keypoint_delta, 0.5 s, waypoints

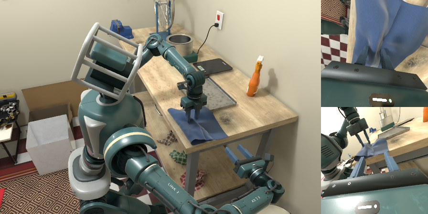R 289 726 660, -40 0 92, 90 17 39, 55. L 140 722 853, 0 100 0, 90 0 44, 35. Base. Camera 1647, -1 61 79, 100 1 0

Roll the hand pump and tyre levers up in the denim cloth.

R500500500504501502496499498 L501483500543500514458499486 B500500500
